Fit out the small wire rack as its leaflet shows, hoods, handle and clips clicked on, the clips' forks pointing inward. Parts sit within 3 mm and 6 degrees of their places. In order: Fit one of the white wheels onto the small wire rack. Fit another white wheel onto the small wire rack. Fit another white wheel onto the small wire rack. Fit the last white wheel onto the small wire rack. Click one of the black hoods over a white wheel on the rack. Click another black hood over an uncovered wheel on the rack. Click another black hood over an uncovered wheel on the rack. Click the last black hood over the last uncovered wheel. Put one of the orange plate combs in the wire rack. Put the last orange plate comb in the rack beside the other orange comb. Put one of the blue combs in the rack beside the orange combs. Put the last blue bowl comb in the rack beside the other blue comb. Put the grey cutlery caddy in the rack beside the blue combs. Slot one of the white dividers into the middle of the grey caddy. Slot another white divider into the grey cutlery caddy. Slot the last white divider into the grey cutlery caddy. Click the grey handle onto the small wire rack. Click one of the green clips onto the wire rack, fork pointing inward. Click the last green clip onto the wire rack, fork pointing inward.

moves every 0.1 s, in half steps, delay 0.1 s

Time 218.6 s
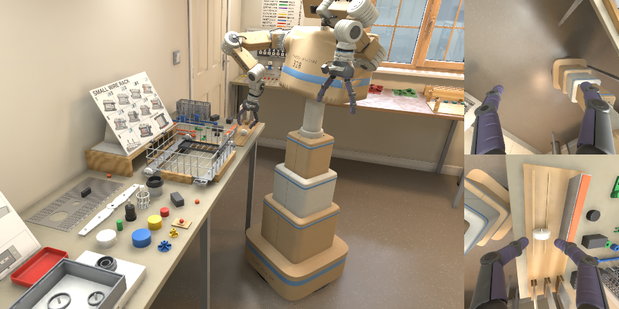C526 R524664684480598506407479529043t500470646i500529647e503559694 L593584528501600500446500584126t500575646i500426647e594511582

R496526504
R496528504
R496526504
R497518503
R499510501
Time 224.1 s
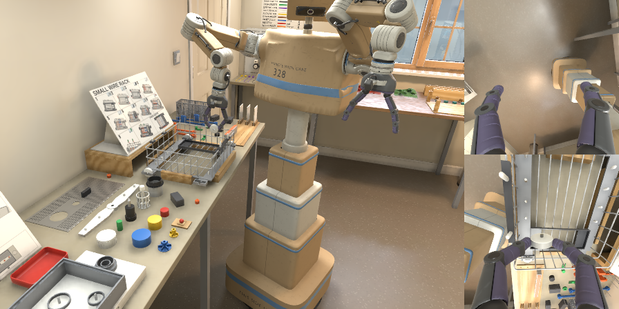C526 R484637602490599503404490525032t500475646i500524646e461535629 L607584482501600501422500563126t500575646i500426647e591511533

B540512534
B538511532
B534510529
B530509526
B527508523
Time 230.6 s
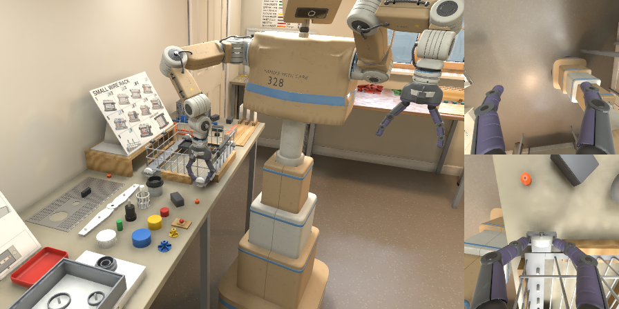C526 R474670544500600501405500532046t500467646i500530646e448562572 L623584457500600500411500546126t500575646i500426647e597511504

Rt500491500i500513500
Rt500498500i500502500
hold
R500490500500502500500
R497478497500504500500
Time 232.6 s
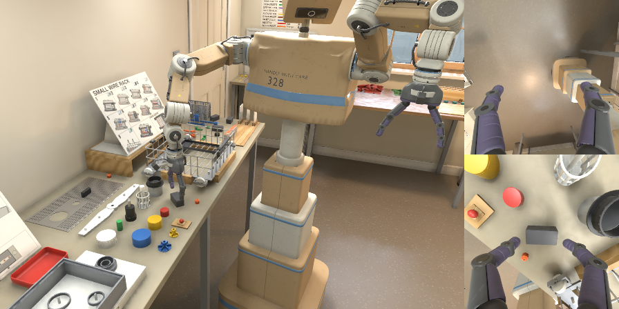C526 R455670518500600501448500586072t500455646i500544646e457567563 L623584457500600500411500546126t500575646i500426647e597511505

hold
hold
hold
R502500504
R503506505
R503516505499502499500
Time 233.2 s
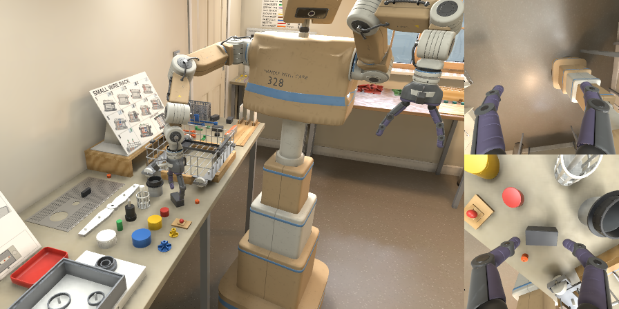C526 R455671518500600500448500585072t500455646i500544646e457568563 L623584457500600500411500546126t500575646i500426647e597511505

R503524503
R503524503
R503518503
R502510504
hold
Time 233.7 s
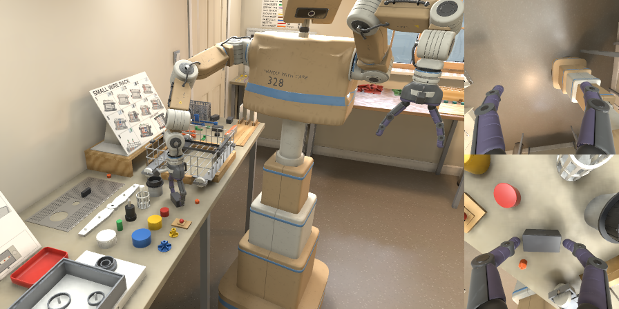C526 R455677518501600500449500586072t500455646i500544646e459572562 L623584457500600500411500546126t500575646i500426647e597511504

R500498503
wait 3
Rt500505500i500495500
hold
Rt500505500i500495500
Rt500505500i500495500
Rt500505500i500495500
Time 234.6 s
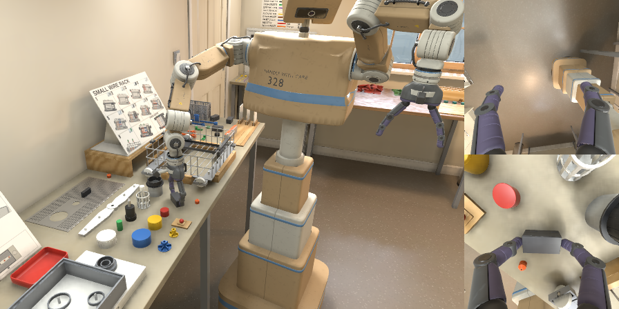C526 R455677518501600500449501586061t500461646i500539646e460572562 L623584457500600500411500546126t500575646i500426647e597511505

Rt500505500i500495500
Rt500505500i500493500
Rt500516497i500475495
Rt500527492i500460487
Rt500531489i500455482
Rt500533489i500454481
hold
R503490505500498500500
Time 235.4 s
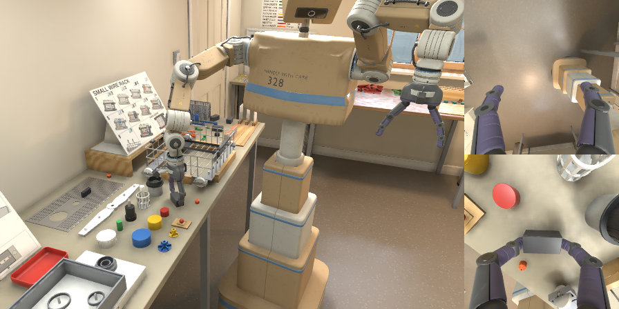C526 R455677518501600500449501586054t500465646i500536646e460572562 L623584457500600500411500546126t500575646i500426647e597511504

R502474510500496500500
R501458525499488501500
R501446550500476500500
R504444568500466500500
R510448576501462499500
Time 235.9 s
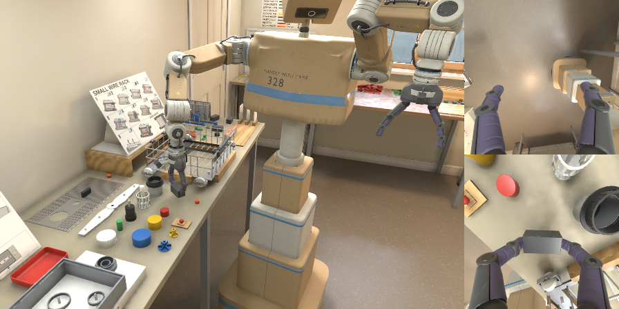C526 R455669525500600499438501579054t500465646i500536646e453565567 L623584457500600501411500546126t500575646i500426647e597511504

R517454577501460499500
R527456575503460500500
R539458564503460500500
R555462549501460499500
R563476532501460499500
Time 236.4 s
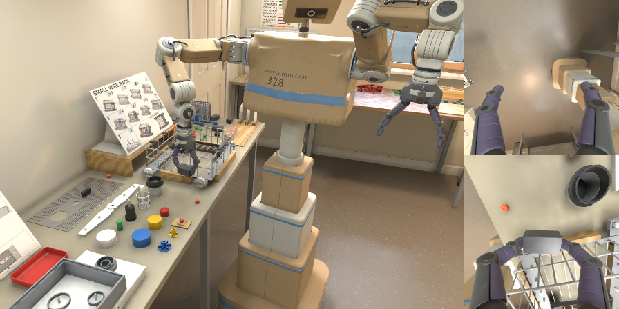C526 R462657542500600499415500552054t500465646i500536646e443554580 L622584457500600501411500546126t500575646i500426647e597511504

R567496512503462500500
R552524499503472500500
R532548497501484499500
R514552499
R504536501500498500500
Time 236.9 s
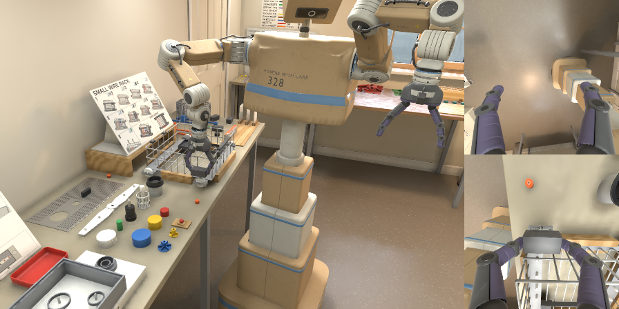C526 R474663544500600501405500530054t500465646i500536646e446556575 L623584457500600501411500546126t500575646i500426647e597511504

R500518503
R500506503
hold
hold
hold
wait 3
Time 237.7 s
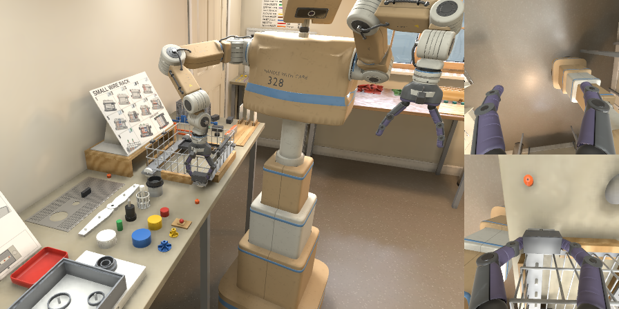C526 R474667544500600501404500529054t500465646i500536646e447560574 L622584457500600500411500546126t500575646i500426647e597511504

R501498501
R504498501
R506500500501502501500
hold
R501504501
R500506503
R500506503
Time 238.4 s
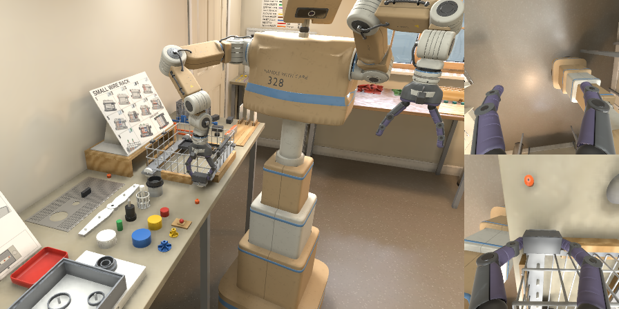C526 R475667544500600501405499530054t500465646i500536646e448561573 L623584457500600500411500546126t500575646i500426647e597511504

R501506501
R501506501
R501506501
R501504501
hold
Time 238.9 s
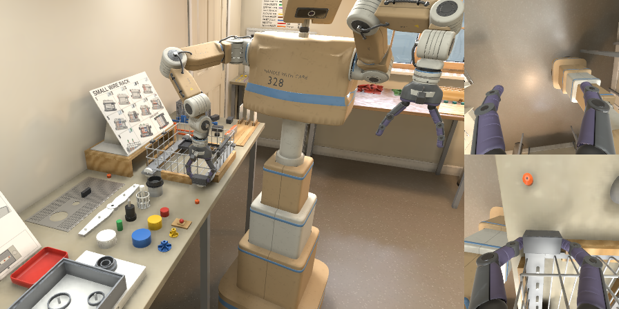C526 R475670544500600501405499530054t500465646i500536646e448563572 L622584457500600500411500546126t500575646i500426647e597511504

hold
R501502501
R501508501
R501512501
R500516503
R500518503
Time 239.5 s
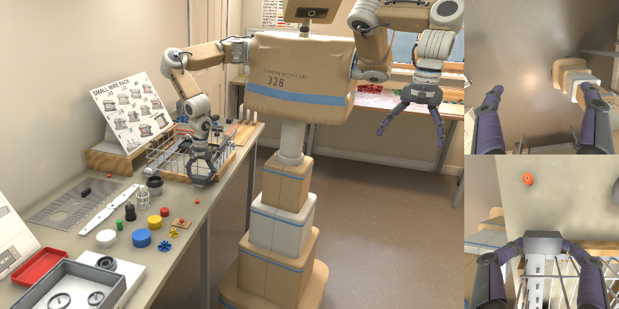C526 R475670544499600501405499530054t500466645i500536646e448563572 L623584457500600500411500546126t500575646i500426647e597511504

hold
R499510501
R499502501
R499496501
R499494501
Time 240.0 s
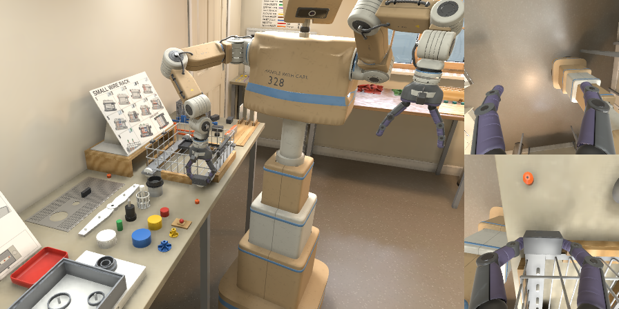C526 R475671544500600501405499530054t500466645i500537646e448563572 L623584457500600501411500546126t500575646i500426647e597511504

R500494503
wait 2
Rt500524494i500463489
R501494501t500508498i500487498
Rt500499500i500501500
Rt500497500i500503500
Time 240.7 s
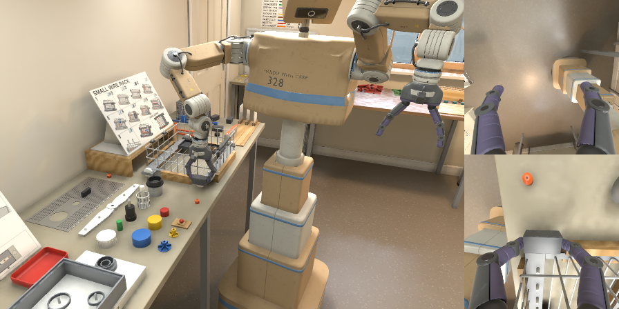C526 R475670544500600501405499530055t500465645i500537646e448563572 L622584457500600500411500546126t500575646i500426647e597511505

Rt500496500i500505500
Rt500492500i500507500
hold
Ri500502500
R500496503
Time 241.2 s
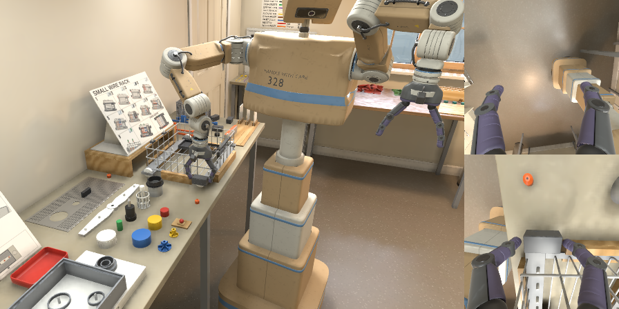C526 R475670543500600501405499530071t500456646i500544647e448563572 L623584457500600500411500546126t500575646i500426647e597511504

R500484503
R500466503
R503436503
R503412503
R501400501
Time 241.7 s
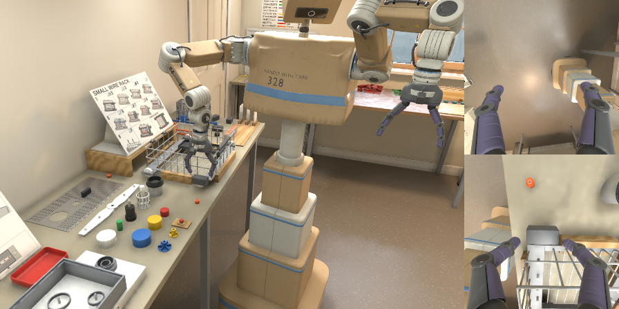C526 R475661544500600501405499530072t500456645i500544647e447558574 L622584457500600501411500546126t500575646i500426647e597511504

R500402503
R500424503
R500450503
R501476501
hold
